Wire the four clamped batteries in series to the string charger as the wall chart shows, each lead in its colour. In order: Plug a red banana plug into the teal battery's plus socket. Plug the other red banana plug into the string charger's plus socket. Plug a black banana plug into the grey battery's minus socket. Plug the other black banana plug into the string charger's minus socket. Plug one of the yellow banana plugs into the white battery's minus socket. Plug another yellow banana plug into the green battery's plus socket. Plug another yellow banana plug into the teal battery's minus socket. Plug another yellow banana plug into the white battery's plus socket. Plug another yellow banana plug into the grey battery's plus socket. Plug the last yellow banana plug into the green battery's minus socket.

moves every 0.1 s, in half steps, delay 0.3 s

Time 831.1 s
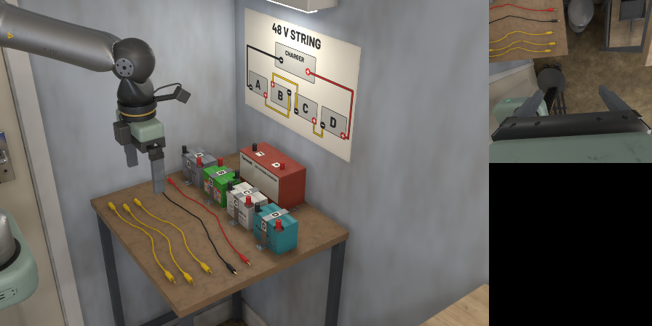C530 R454636472500600500556500417110e366567490

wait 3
R500498500e500510500
Re497516501
Re497518501
Re500520500
Re500524500
Re500528500
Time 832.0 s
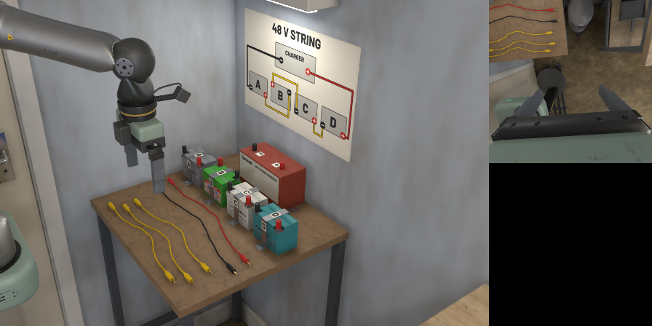C530 R454636472500600500556500417110e366570490

Re500532500
Re500536500
Re500538500
Re503540499
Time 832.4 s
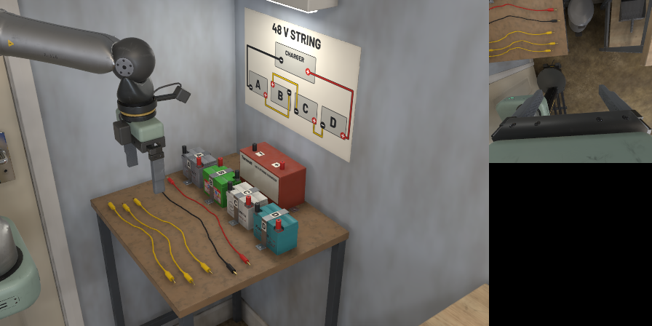C530 R454636472500600500556500417110e366574490

Re504542500
Re504542500
Re505540498
Re506540496
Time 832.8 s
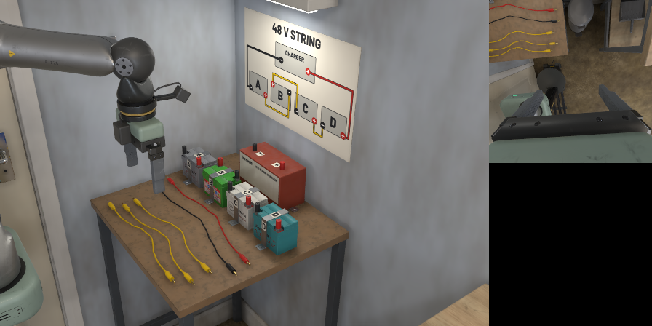C530 R454636472500600500556500417110e366583490

Re508540497
Re510540498
Re510542498
Re510542496
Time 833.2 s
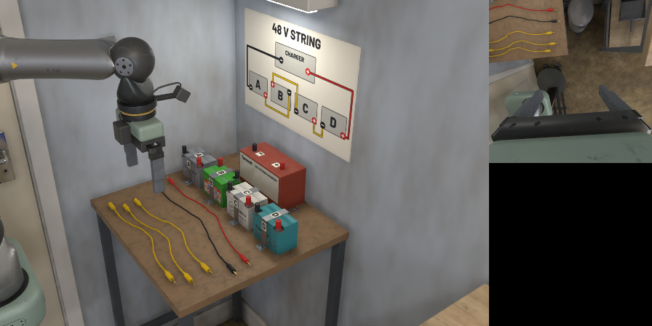C530 R454636472500600500556500417110e367594490

Re512542496
Re514542497
Re515544495
Re516544493
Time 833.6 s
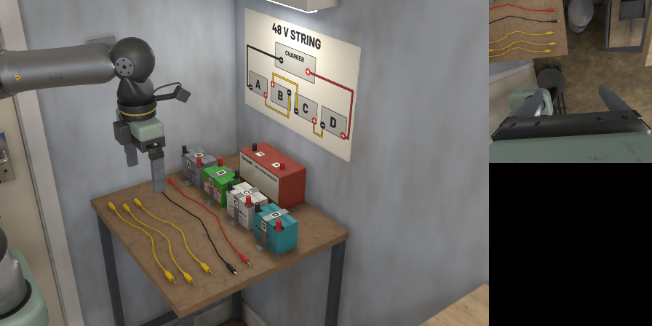C530 R454636472500600500556500417110e369601489

Re517542496
R500502500e515536495
Re512528496
Re510522498
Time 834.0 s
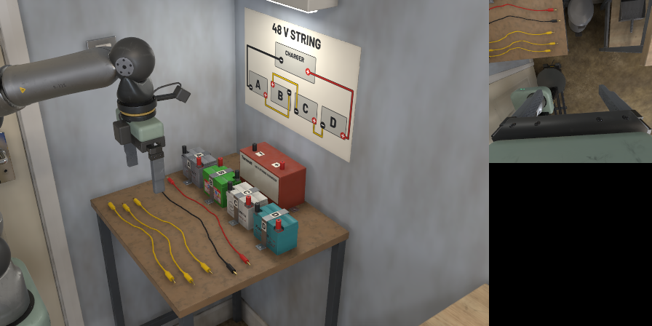C530 R454636472500600500556500417110e372611488

hold
Re507512499
R500502500
hold
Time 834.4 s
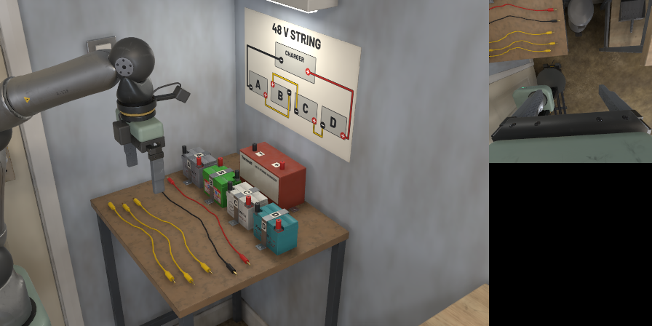C530 R454636472500600500556500417110e375618487

hold
hold
R510518513495490502500
R521536528488480502500
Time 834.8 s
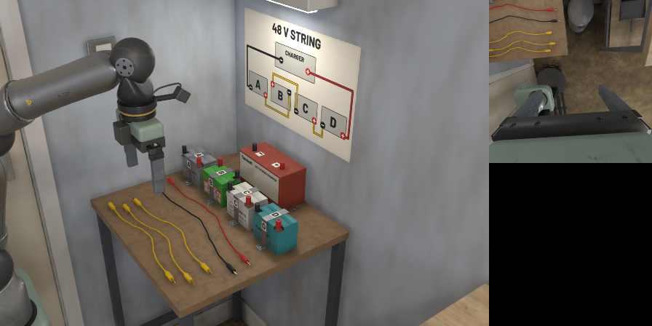C530 R454636472500600500556500417110e376619487

R528548537484474502500
R527552539483470504500
R531554541481470503500
R533554542482470501500
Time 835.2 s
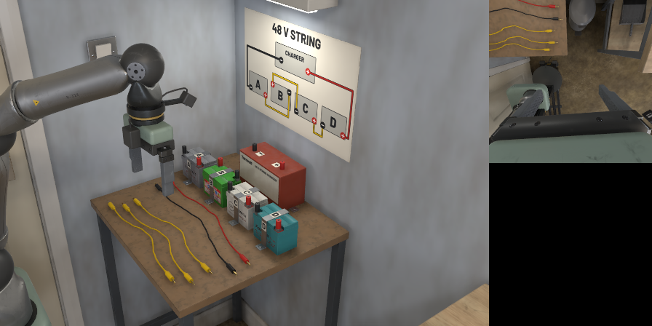C530 R458641476499600494564496423110e376619488

R530554543484470502500
R530556543483470504500
R532556543481470503500
R533554542481470503492
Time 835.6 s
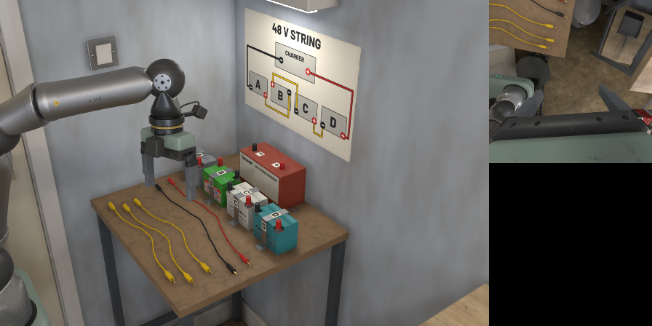C530 R465655486500598479582488444110e378620492

R532554543481468503500
R532554543482468501493
R530554543484470502500
R531554541483470504494
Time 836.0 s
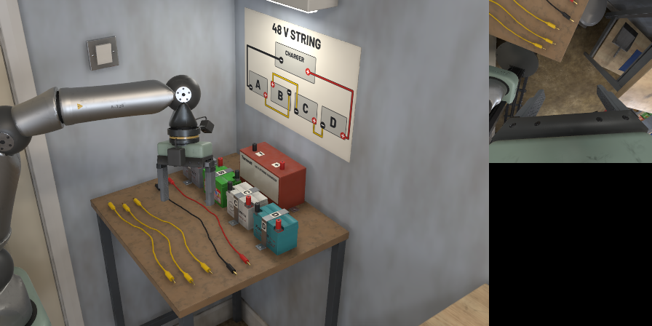C530 R473667496503594465593485468102e383621495

R533554542481470503500
R532554543481470503494
R532556543483470504500
R532556543484470502494
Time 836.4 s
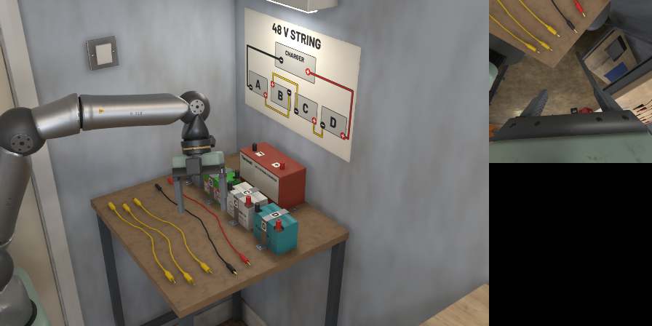C530 R480680505511588454599484493090e390624499

R532554543482468501500e534522516
R532554543481468503494
R532556543483470504500
R531554545484470502494
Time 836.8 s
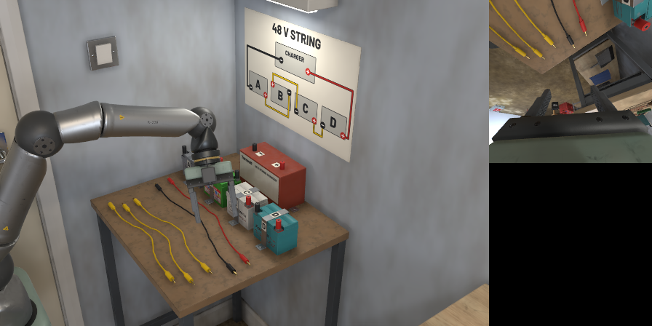C530 R486690514519583447598487515078e395627503

R532554543482468501500
R530552543483470504500
R526544537486476503500
R521534528491484501500
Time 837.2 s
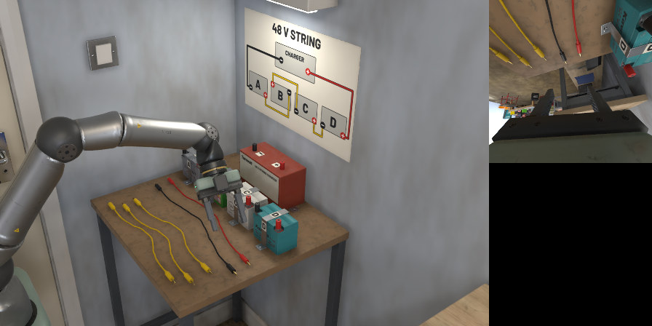C530 R494703524530576442592494539066e403633508

R511520515496492500500
hold
hold
hold
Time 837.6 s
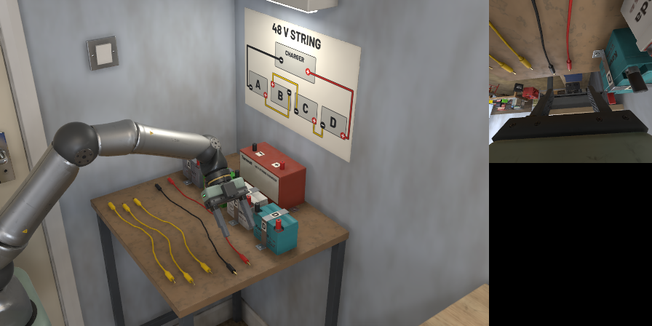C530 R499712531538571440584500554066e410639514

R503516493500500500483
R508534486500500500460
R512548481500502500475
R510554480
R509554484
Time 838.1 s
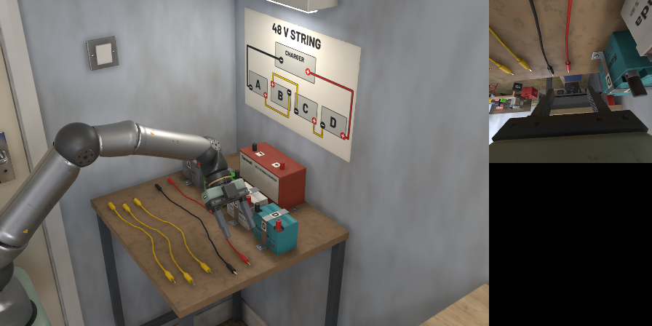C530 R500715530538571440584500554035e411640513

R506546490
R502538494
R501526498
R500512500
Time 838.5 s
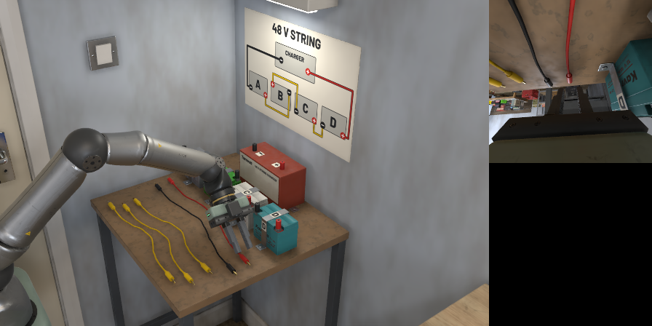C530 R502726526538571440585500553024e415644514

R500504500
R500504500502500501476
hold
R500504500500500500500
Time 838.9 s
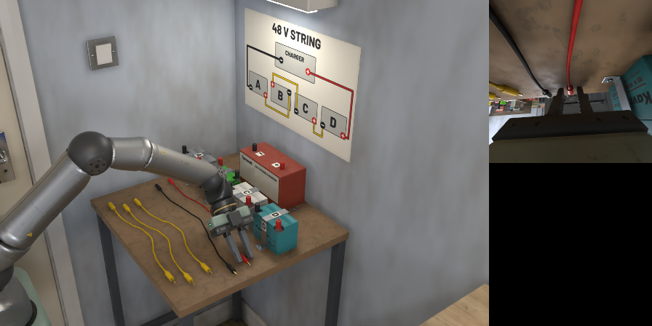C530 R502730526538570440585500553024e416645514

hold
hold
hold
R498488499507506499500
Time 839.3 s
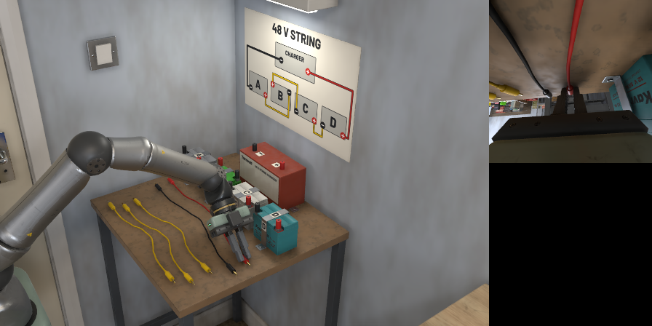C530 R502730526538570440585500553011e416645514

R494472498512510496500
R495464496518516492500e487480475
R497470497525522491500
R499474497528524490500
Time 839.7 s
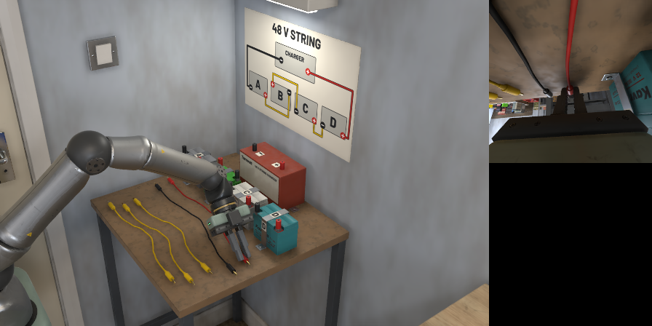C530 R502728526537572441586497551011e416644514

R498472499526524489500
R497472497528524490500
R497472497528522490500
R498474495528522490500
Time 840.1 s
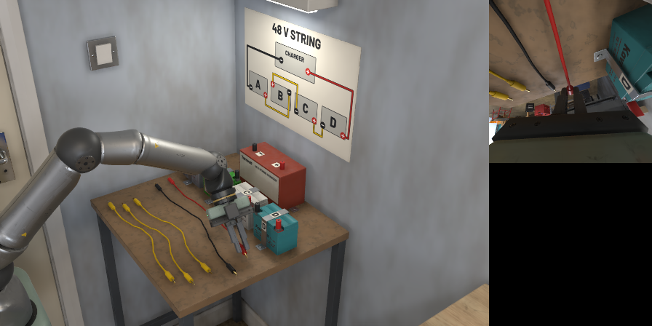C530 R501722525534580450592482534011e412640508

R497474497527524492500
R498472495525524491500
R498472495526524489500
R496474494528524490500
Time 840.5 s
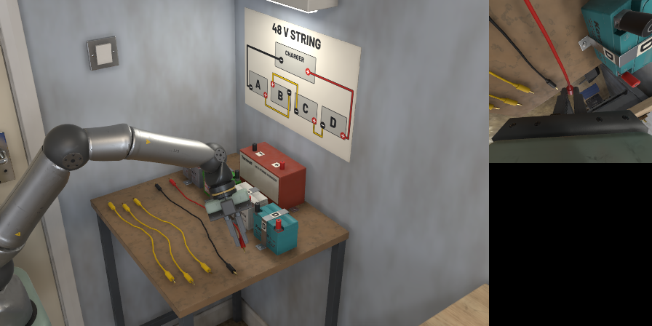C530 R500715524532587463595469509011e407635503

R496474494528522490500
R496474494528522490500
R496472494528524490500
R498472495526524489500
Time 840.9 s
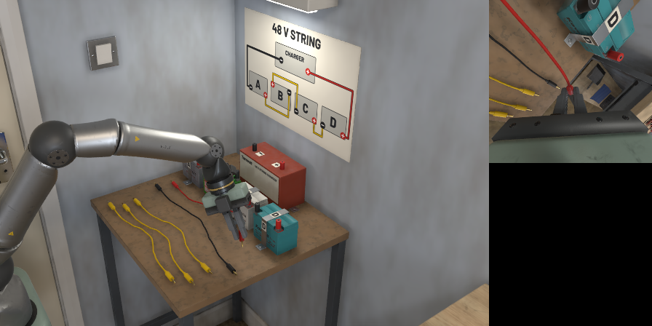C530 R499710523534590474592462487011e403632500

R500474496526522489500
R502474496528522490500
R503474499527522492500
R508476501527524492500
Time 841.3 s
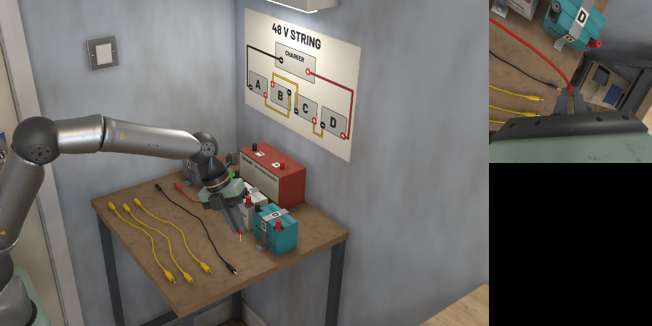C530 R499703522538591487584460463011e396628496

R512480503528524490500
R516484504526524489500
R517486507526524489500
R518492508528522490500
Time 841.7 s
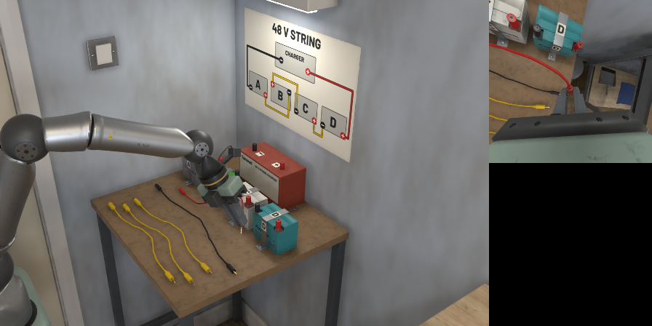C530 R500698522545589500570465438011e391625493

R518494508528522490500
R518498508526524489500
R518498509526524489500
R518500508528522490500
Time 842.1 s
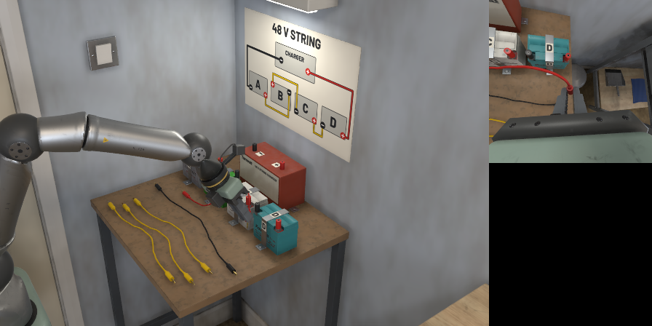C530 R504695523552585508556473422011e390624492

R517502507526522489500
R517502507527524487500
R519502512526522489500
R541502526518514494500
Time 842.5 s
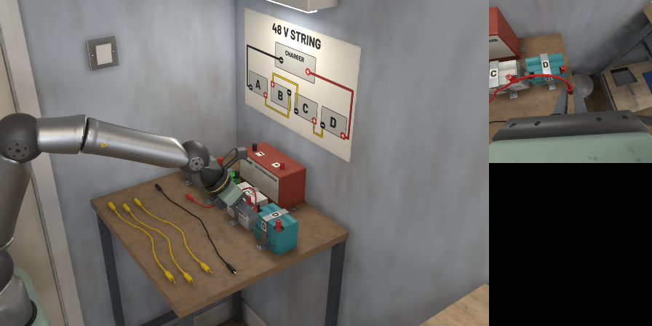C530 R509695525562577516537489408011e389624492

R560506542
R557508541501502498500
R540504529
R522500515
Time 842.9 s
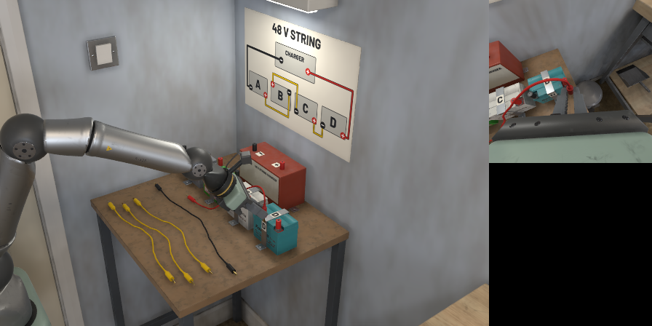C530 R516696529567572518526500403011e391625494

hold
hold
hold
hold
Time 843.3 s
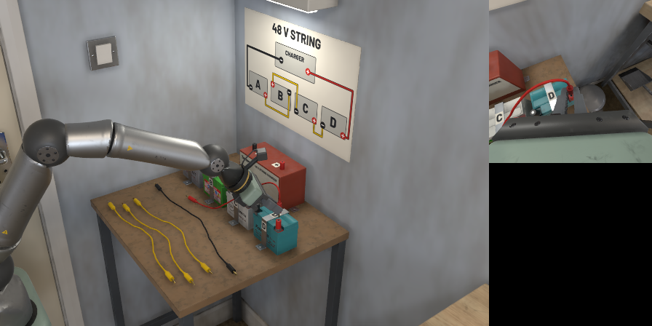C530 R523697535568571518525500403011e400630498

R498504499
R498510499
R498510499
R500508500
R500508500
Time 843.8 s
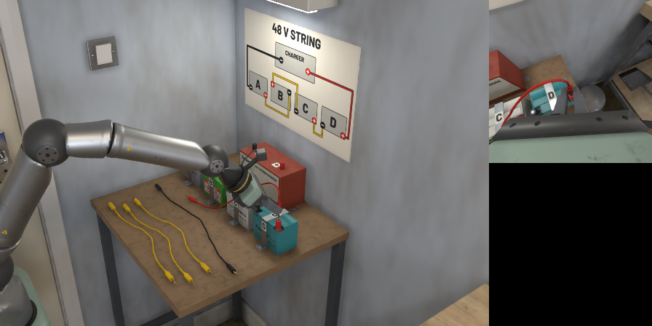C530 R523697535568571518525499403011e400630498

R500512500
R500512500
R500512500
R500514500501500503500
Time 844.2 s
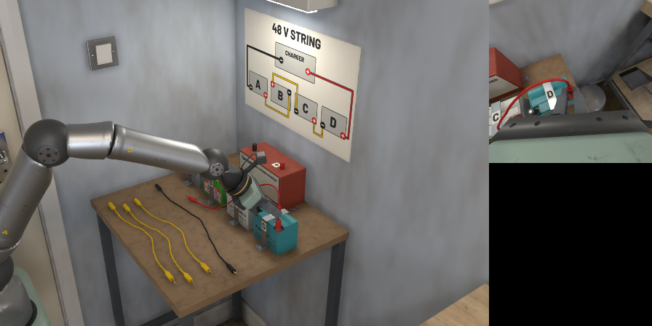C530 R523700535568571518526500403011e401630498

R500518500
R500518500498500504500
R500518500
R500522500
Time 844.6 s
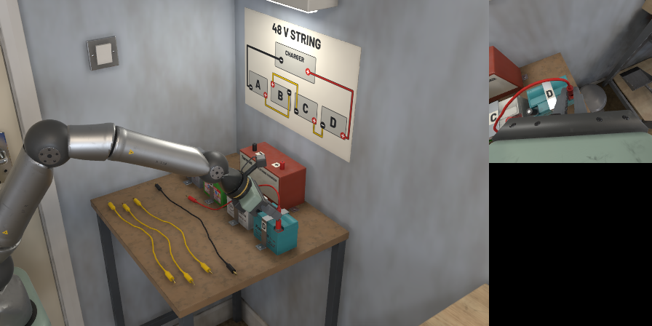C530 R523702535568571518526500403011e401631498

R500526500
R500528500498500506500
R500522500
hold
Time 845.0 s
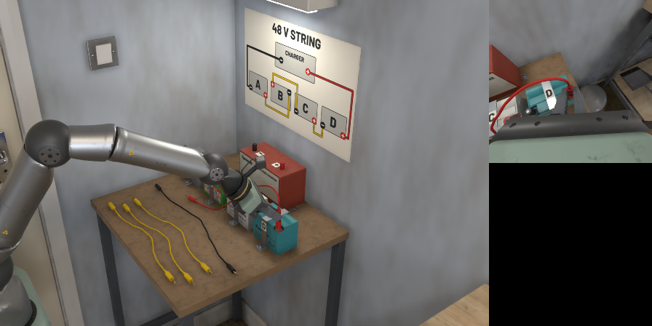C530 R523703535569570518525500403011e401631499

R500520500
R500516500
R500510500500500504500
R498504499
R498500499499500502500
R498496499500500500500
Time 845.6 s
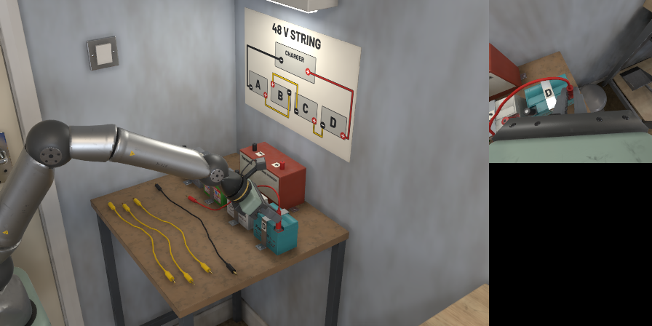C530 R523703535568571518525500403011e402631499

hold
hold
R498496499500500500513
hold
hold
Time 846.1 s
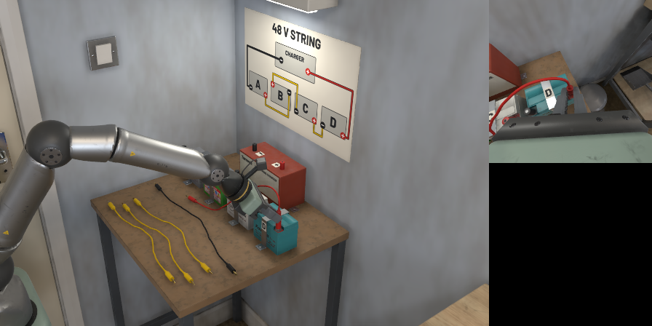C530 R523703535568571518525500403011e402631499

R500498500
R494496500
R476490496502504505500
R457486495504510510500
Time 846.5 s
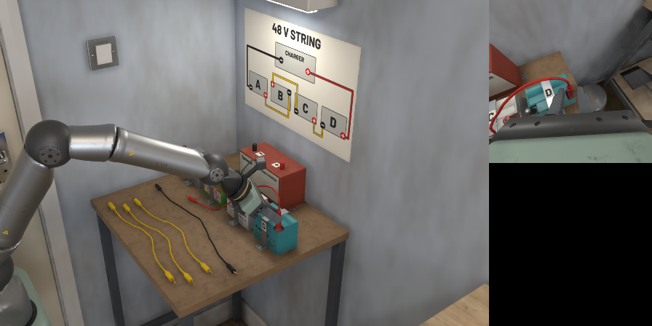C530 R523703535568571518525500403024e401631498

R448486500508516516500e467482497
R445488508512520522500
R447492513513522525500
R447494524513522527500
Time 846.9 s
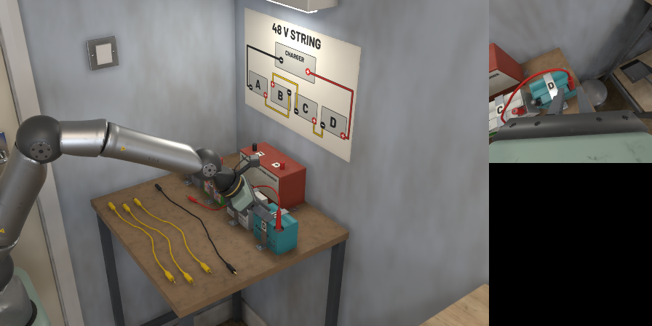C530 R514700534564575516518506402024e395627498

R448496526513522527500
R448498526513522525500
R449498529513522525500
R451500534513522527504
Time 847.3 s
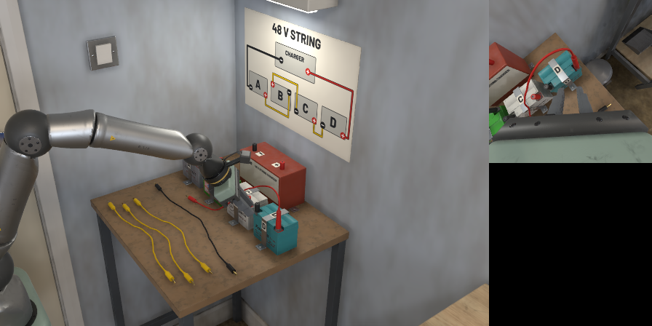C530 R502698539551585515499518402024e391625500

R453500535513522527500
R455502536513522525505
R457502536513522525500
R458504539513522525504
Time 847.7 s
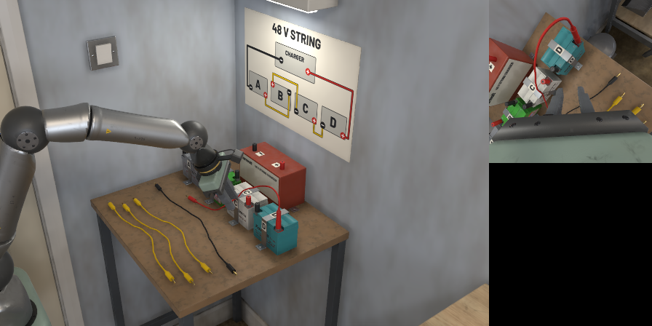C530 R493698545538591516480525405028e389624502

R460506540513522525500
R461508542513522527505
R463510543513522527500
R465510544513522525505
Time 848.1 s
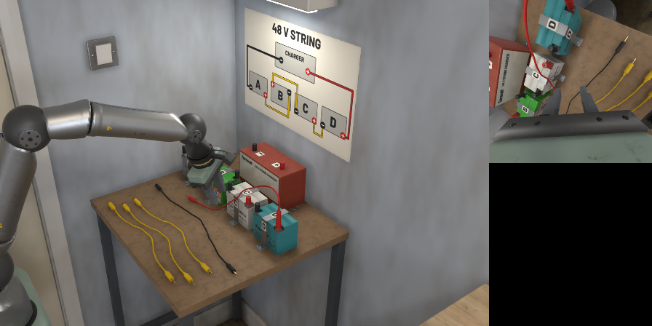C530 R482699555522595521456529415037e389625504

R466512545513520525500
R469514548513520525504
R474514548513522525500
R474516548513524525505
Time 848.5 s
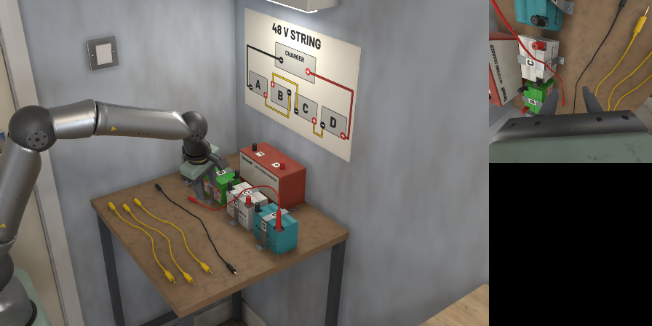C530 R475701563509596528439527426047e391626506

R476518548513522525500
R478518549513522525505
R478518549513522525500
R478518547514522523505
